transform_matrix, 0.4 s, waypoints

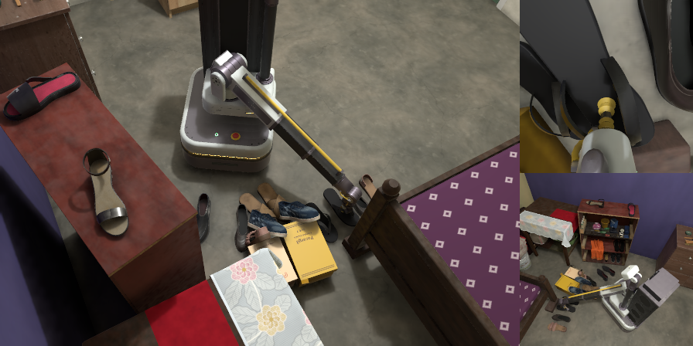R 476 631 57, -6 -5 -100, -39 92 -2, 0. Camera 1530 157 2079, -52 1 -85, -7 100 6
matrix: -0.918 -0.392 -0.065 0.476 -0.389 0.920 -0.050 0.631 0.079 -0.021 -0.997 0.057; gripper: 0.000

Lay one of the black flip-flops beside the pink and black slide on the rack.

matrix: -0.918 -0.392 -0.066 0.476 -0.389 0.920 -0.051 0.632 0.081 -0.021 -0.997 0.147
